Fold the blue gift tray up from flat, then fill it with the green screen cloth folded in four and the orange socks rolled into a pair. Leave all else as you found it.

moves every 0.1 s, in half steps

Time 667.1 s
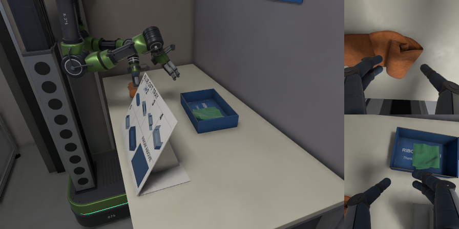C532 R497606514547587516545491411042t500470645i512529647m488529646e396577485 L443641555498600504524504403076t500547646i512454646m488454647e358576595

hold
L498500498
L499500496
L500502492
L501504486502500500500
L501506484
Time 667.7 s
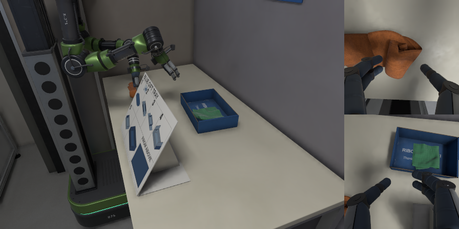C532 R497606514547587516545491411042t500470645i512529647m488529646e396577485 L444641554498600504524504403076t500547646i512454646m488454647e358577595

L502508482
L501510486502500500500
L500512490
L499516494502500500500
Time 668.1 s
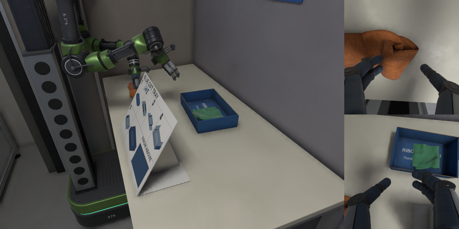C532 R497606514547587516545491411042t500470645i512529647m488529646e396577485 L444643552498600505524506403076t500547646i512454646m488454647e360577595

L498518500
L498520502502500498500
L497520503
L497520505
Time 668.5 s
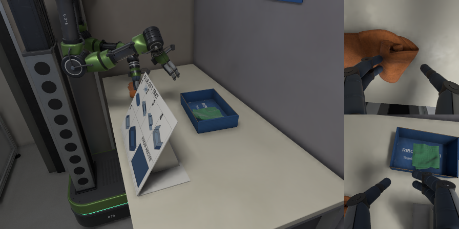C532 R497606514547587516545491411042t500470645i512529647m488529646e396577485 L444645551498600506524506403076t500547646i512454646m488454647e361577595

L497520505502500500500
L497520505
L497520505
L497516503
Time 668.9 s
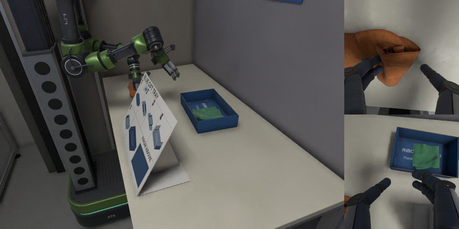C532 R497606514547587516545491411042t500470645i512529647m488529646e396577485 L444649552498600507524507403076t500547646i512454646m488454647e361577595

L498510502
L498506502
hold
hold
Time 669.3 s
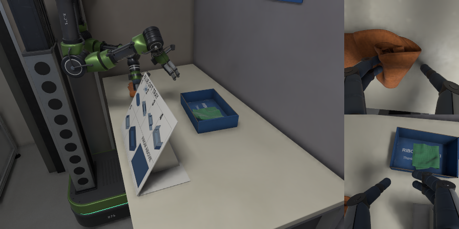C532 R497606514547587516545491411042t500470645i512529647m488529646e396577485 L444650553498600507524508403076t500547646i512454646m488454647e361577594

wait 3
Lm500499500
Lt500495500i500505500m500505500
L498502502t500488500i500512500m500512500
L497502503500500500500t500488500i500512500m500512500
L497502505502500500500t500488500i500512500m500512500
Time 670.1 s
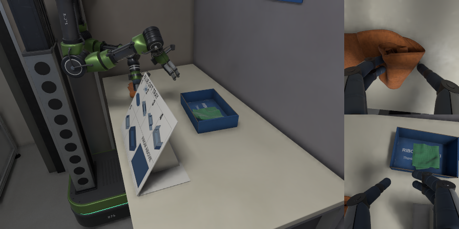C532 R497606514547587516545491411042t500470645i512529647m488529646e396577485 L444651553498600508524508403059t500538646i512462646m488462647e361577594

L494500507t500488500i500512500m500512500
L494500507t500488500i500512500m500512500
L494500509t500495500i500510500m500510500
L496502509502500500500t500496500i500505500m500505500
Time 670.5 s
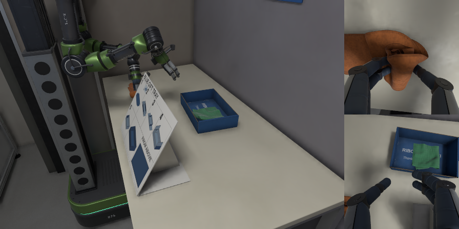C532 R497606514547587516545491411042t500470645i512529647m488529646e396577485 L443650554498600509524509403035t500526646i512474646m488474646e360577595

L496502509t500498499i500501500m500501500
L496502507t500492498i500503499m500504499
L496500507t500487496i500507498m500507498
L496498509498500500500t500487496i500509498m500508498
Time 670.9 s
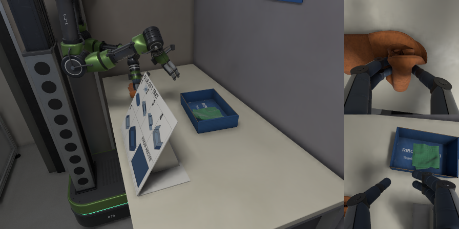C532 R497606514547587516545491411042t500470645i512529647m488529646e396577485 L443651555497599510524510403025t500519644i512478646m488478645e360577595

L496498509492500498500
L494496511482500496500t500497500i500504500m500504500
L493494513473500492500t500501501i500501500m500501500
L493490515463500490500t500502502i500500501m500500501
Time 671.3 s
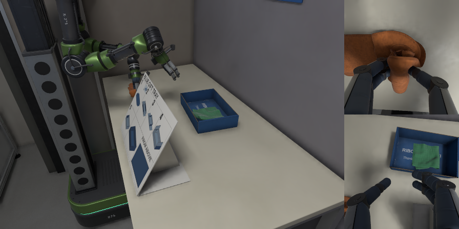C532 R497606514547587516545491411042t500470645i512529647m488529646e396577485 L443650557499600503524503403016t500514643i512482645m488482645e357576594

L494490517455500488500m500499501
L494492517452500488500t500502501i500499501
L494492517450500487500
L495492515450498485500
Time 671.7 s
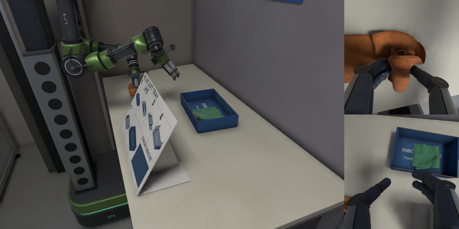C532 R497606514547587516545491411042t500470645i512529647m488529646e396577485 L442649559504597478523478405019t500517644i512480646m488481646e352576591

L495492513450498485500m500499501
L497494512450498487500t500500501
L497494512450500487500
L498496510452500488500
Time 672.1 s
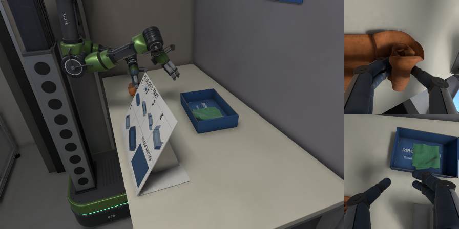C532 R497606514547587516545491411042t500470645i512529647m488529646e396577485 L442648560511587453522452415021t500518645i512480646m488480647e353576587

L498496510455500488500
L498498510461500490500m500501500
L498496508469500491500
L497498505479500493500
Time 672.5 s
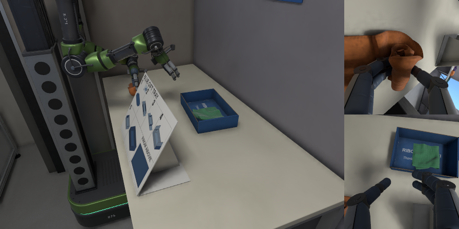C532 R497606514547587516545491411042t500470645i512529647m488529646e396577485 L441647561516574435518433428021t500518646i512480646m488481647e358576585

L497498503487500495500
hold
hold
hold
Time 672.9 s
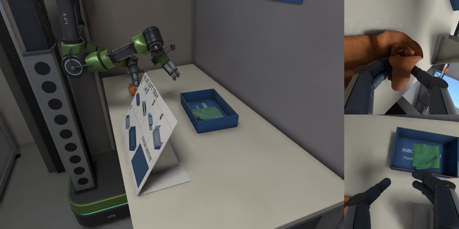C532 R497606514547587516545491411042t500470645i512529647m488529646e396577485 L441647562517570430517428432021t500518646i512480646m488481647e360577585

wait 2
L498500500502500500500
L498498502511500504500t500502500i500498500m500498500
L495496503525500507500t500511501i500490501m500490501
L495494505535500510500t500520500i500482500m500482500
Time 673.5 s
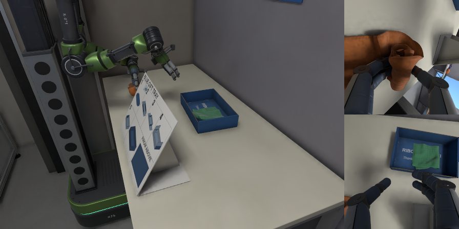C532 R497606514547587516545491411042t500470645i512529647m488529646e396577485 L441647562517572432517430431023t500519646i512479647m488480647e358577585

L494494507541500509500t500520500i500482500m500482500
L496494507539500508500t500514499
L496494507535500508500i500493499m500493499
L496496509529500506500i500495500m500495500
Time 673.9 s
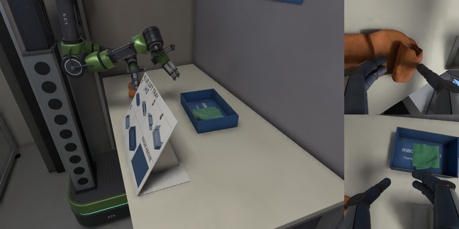C532 R497606514547587516545491411042t500470645i512529647m488529646e396577485 L441646563512586450521449417062t500540646i512462647m488462647e353576585

L496498509525500505500m500497500
L496498509522500505500i500499500m500499500
L498498510520500504500
L496498509518500504500i500501500
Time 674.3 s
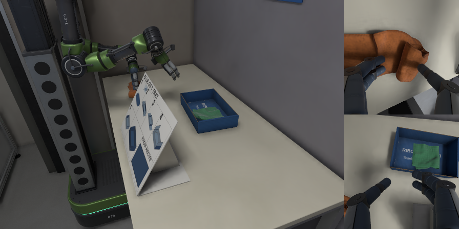C532 R497606514547587516545491411042t500470645i512529647m488529646e396577485 L440646565509592462522461411065t500541645i512459646m488460647e351575586

L496498509516498503500
L496500507514500503500
L496500509510500502500
L496502509506500501500
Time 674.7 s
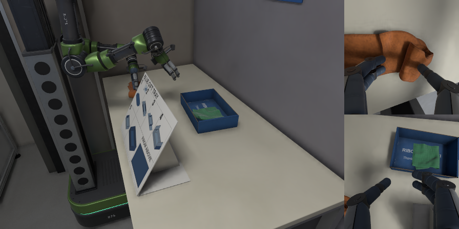C532 R497606514547587516545491411042t500470645i512529647m488529646e396577485 L440646567508595469523468408064t500541645i512460647m488460647e350575587

L496502509
L496504507496500499500
L497504505492500498500
L497504503488500497500
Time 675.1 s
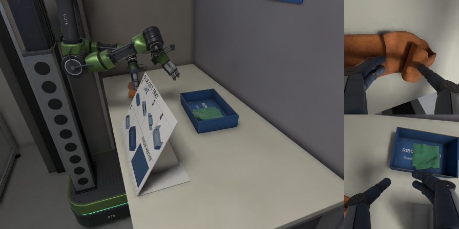C532 R497606514547587516545491411042t500470645i512529647m488529646e396577485 L440647568508595469523468408064t500541645i512460647m488460647e350575586

L498504502486500497500
hold
hold
hold
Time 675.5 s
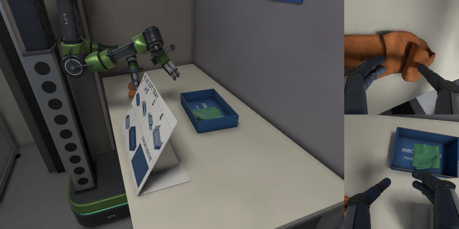C532 R497606514547587516545491411042t500470645i512529647m488529646e396577485 L439647568509593463522462410064t500541645i512460647m488460647e351575585

hold
L498494500502500500500t500496500i500504500m500504500
L498488500504498501500t500488500i500512500m500512500
L498476502512498503500t500488500i500512500m500512500
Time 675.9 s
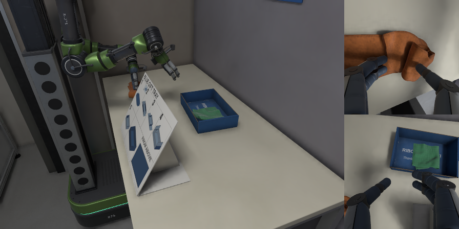C532 R497606514547587516545491411042t500470645i512529647m488529646e396577485 L439646568509593464523463410052t500534646i512466647m488466647e351575585

L497466505518496504500t500488500i500512500m500512500
L491468512520496504500t500498500i500502500m500502500
L489474524520496504500t500494499i500505499m500505499
L487484534517494506500t500499500i500501500m500501500
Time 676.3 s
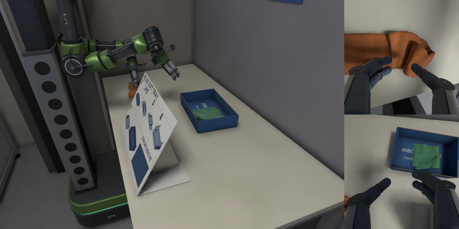C532 R497606514547587516545491411042t500470645i512529647m488529646e396577485 L438642571507596474525473407036t500527645i512474646m488473646e348574585

L485490540517494506500t500494499i500505499m500505499
L483494541517494506500t500498500i500502500m500502500
L482496543517494506500t500497500i500502500m500503500
L482498543517494506500t500493498i500506499m500506499
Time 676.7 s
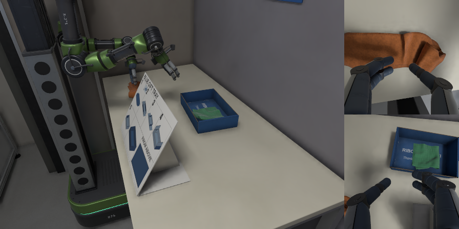C532 R497606514547587516545491411042t500470645i512529647m488529646e396577485 L436641577505598482529481406031t500524645i512476646m488476646e346574584

L484500544517494506500t500499500i500501500m500501500
L484502544517496506500t500502501
L482504543517496506500i500498501m500498501
L482504543517496506500
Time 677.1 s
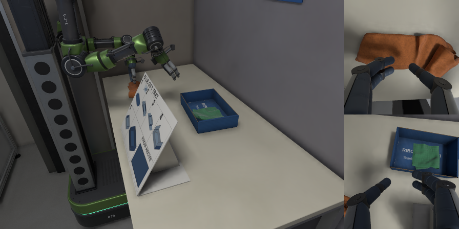C532 R497606514547587516545491411042t500470645i512529647m488529646e396577485 L434642585502600492532491406029t500523645i512477646m488477646e345573583

L483504541517496506500
L487504534515496505500
L489504524512498503500
L493502515508498502500
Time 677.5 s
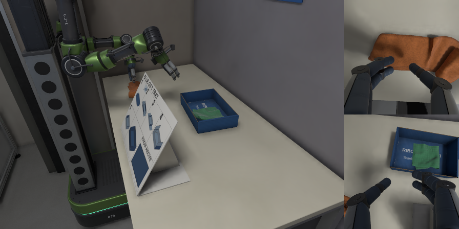C532 R497606514547587516545491411042t500470645i512529647m488529646e396577485 L432642590500600499534499406030t500524646i512477647m488477647e345573582

hold
hold
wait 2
L500502502
L501504506
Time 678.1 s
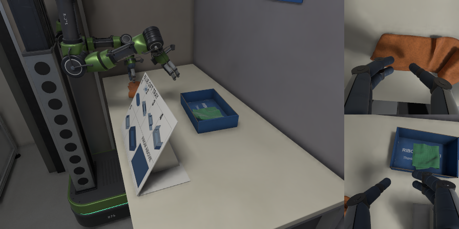C532 R497606514547587516545491411042t500470645i512529647m488529646e396577485 L432642591500600500534501406030t500524646i512477647m488477647e344573582

L501508515500502500500
L502514521
L503518523500504500500
L504524521
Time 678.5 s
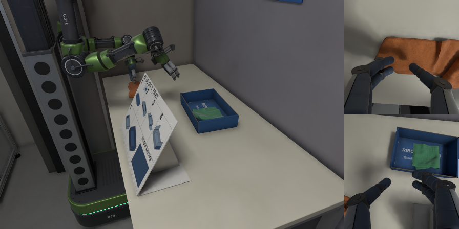C532 R497606514547587516545491411042t500470645i512529647m488529646e396577485 L432645594500600500533500406030t500524646i512477647m488477647e346574581

L503528515
L502530511
L499526506
L499518504
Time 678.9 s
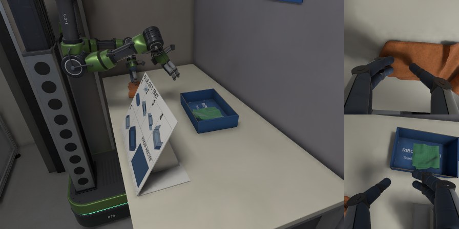C532 R497606514547587516545491411042t500470645i512529647m488529646e396577485 L433649596500600500532500405030t500524646i512477647m488477647e349574581

L498510502
hold
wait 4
L498502500
L498504500
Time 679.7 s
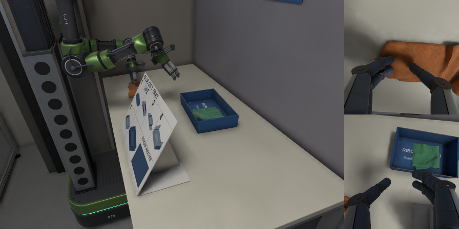C532 R497606514547587516545491411042t500470645i512529647m488529646e396577485 L433650596500600500533501405030t500524646i512477647m488477647e349574581

L498506500
L500506500
L498506500
L498506500
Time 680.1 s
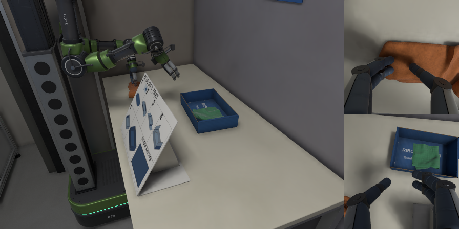C532 R497606514547587516545491411042t500470645i512529647m488529646e396577485 L433651596500600500533501405030t500524646i512477647m488477647e349574581

hold
hold
Lt500501500
L498502500
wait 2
Lt500497500i500504500m500504500
L498504500t500496500i500505500m500505500
Lt500495500i500505500m500505500
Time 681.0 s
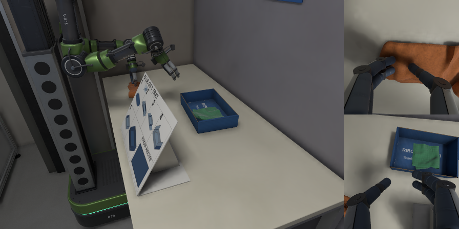C532 R497606514547587516545491411042t500470645i512529647m488529646e396577485 L433651596500600500533500405024t500521645i512480647m488480647e349574581

Lt500496500i500505500m500505500
Lt500496500i500505500m500505500
Lt500496500i500505500m500505500
L498502500t500496500i500505500m500505500
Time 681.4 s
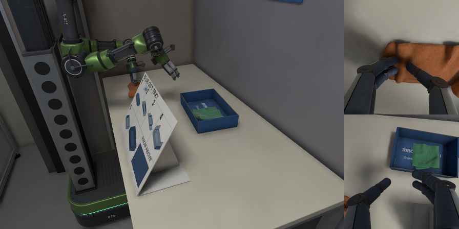C532 R497606514547587516545491411042t500470645i512529647m488529646e396577485 L433651596500600500533500405014t500517645i512486646m488486646e349574581

Lt500496500i500504500m500505500
L498504500t500496500i500504500m500505500
Lt500496500i500504500m500505500
Lt500496500i500504500m500505500
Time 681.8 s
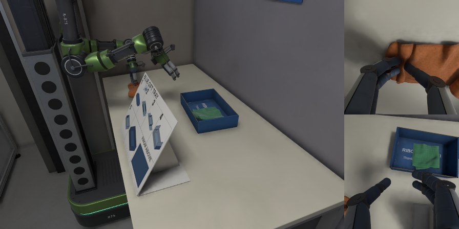C532 R497606514547587516545491411042t500470645i512529647m488529646e396577485 L433651596500600500533500405006t500513645i512490646m488490647e349574581

Lt500496500i500504500m500505500
Lt500496500i500505500m500506500
Lt500501500i500505500m500506499
L498504500i500506500m500504499
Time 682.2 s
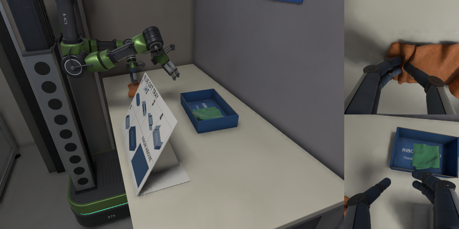C532 R497606514547587516545491411042t500470645i512529647m488529646e396577485 L433651596500600500533500405003t500513646i512493647m488493647e349574581

L498504500i500506500m500501499
Lt500499500i500506499
Lt500496498i500503498m500504498
Lt500492497i500504497m500507497
L498502500t500490497i500506497m500509497
L498502500t500491497i500506497
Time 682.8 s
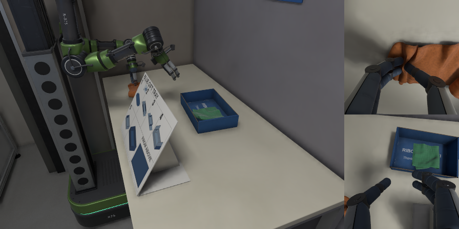C532 R497606514547587516545491411042t500470645i512529647m488529646e396577485 L433651596500600500533500405002t500513645i512495647m488494647e349574581

hold
L498504500
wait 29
L498500500
L498498500502500500500t500488494i500510495m500511495
L498496498504500501500t500485493i500512494m500513494
L501488494509502504500
L502478490513502505500
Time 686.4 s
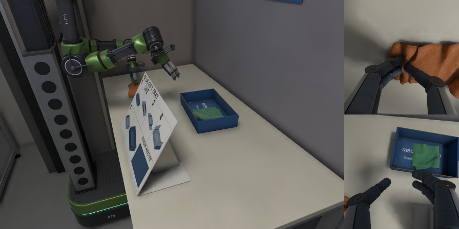C532 R497606514547587516545491411042t500470645i512529647m488529646e396577485 L433651595499600502532502405000t500512645i512495647m488495647e349574582

L503468486517502506500
L503464484517502506500
L504464482517504506500
L504464480517504506500
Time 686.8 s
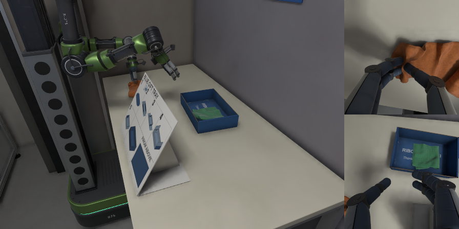C532 R497606514547587516545491411042t500470645i512529647m488529646e396577485 L433646594496599510531511406000t500512645i512495647m488495647e347574585

L505466478517506506500
L505466477517506506500
L505468475518506504500
L504468474516506503500
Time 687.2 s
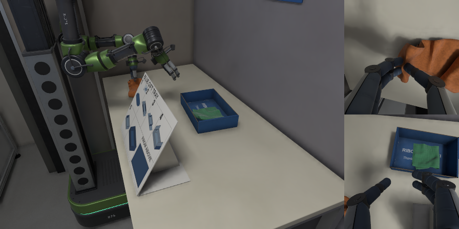C532 R497606514547587516545491411042t500470645i512529647m488529646e396577485 L434640590494598521527522406000t500512645i512495647m488495647e347574588

L504468472516506503500
L504470472516508503500
L504472470516510503500
L505476468516512503500
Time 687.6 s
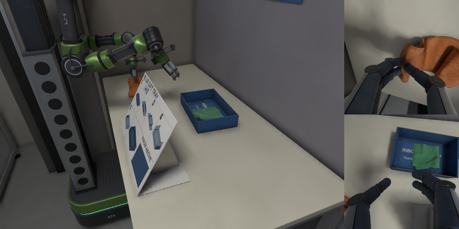C532 R497606514547587516545491411042t500470645i512529647m488529646e396577485 L435636586493595530523530408000t500512645i512495647m488495647e349575592

L503480466516512503500
L504482464514512503500
L504482464514514503500
L504482462514514503500
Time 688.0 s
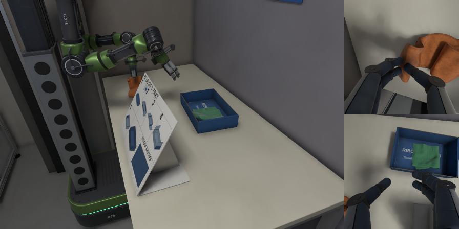C532 R497606514547587516545491411042t500470645i512529647m488529646e396577485 L436633581494592538516538409000t500512644i512495647m488495647e352576595

L504484462514514503500
L504484464514512503500
L502488472512510503500
L502490480508508502500
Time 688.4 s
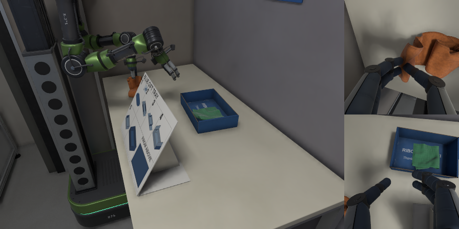C532 R497606514547587516545491411042t500470645i512529647m488529646e396577485 L437630576495589545510545411000t500512644i512495647m488495647e357576596

hold
L499496494502502500500
hold
hold
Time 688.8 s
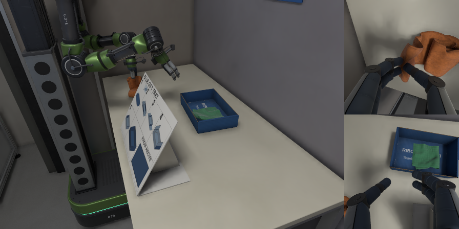C532 R497606514547587516545491411042t500470645i512529647m488529646e396577485 L437630574496588547507547412000t500512644i512495647m488495647e358577596

hold
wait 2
L498500498502502500500
L499502494
L499502484506506499500
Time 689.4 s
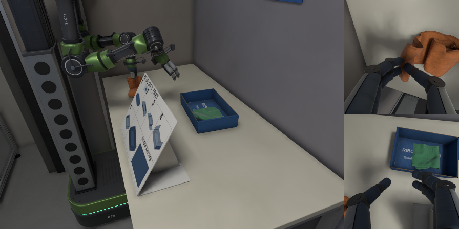C532 R497606514547587516545491411042t500470645i512529647m488529646e396577485 L437630574496588547507548412000t500512644i512495647m488495647e359577596

L499504475508510500500
L500504469511512498500
L501506467510514500500
L501506465510514500500
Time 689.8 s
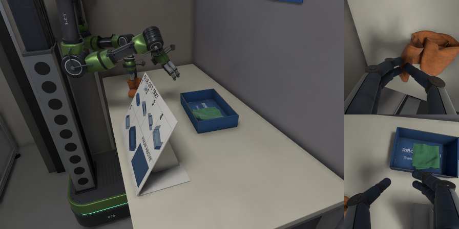C532 R497606514547587516545491411042t500470645i512529647m488529646e396577485 L438631570499585552502552415000t500512644i512495647m488495647e361577596

L502506464510514500500
L499506465510514500500
L501508465510514500500
L501510465508512500500
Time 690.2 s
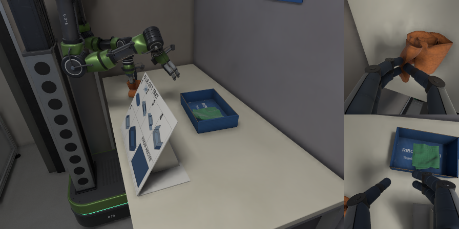C532 R497606514547587516545491411042t500470645i512529647m488529646e396577485 L438632564503582557495557418000t500511644i512495647m488495647e365577595

L501512467508512500500
L498514469508512500500
L498514469508512500500
L500516469506510499500
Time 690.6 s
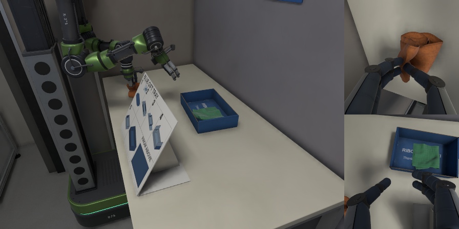C532 R497606514547587516545491411042t500470645i512529647m488529646e396577485 L439634559507579560490561421000t500511644i512495647m488495647e368578593

L500518469507510497500
L500520471507510497500
L498520471507510497500
L498520471506510499500
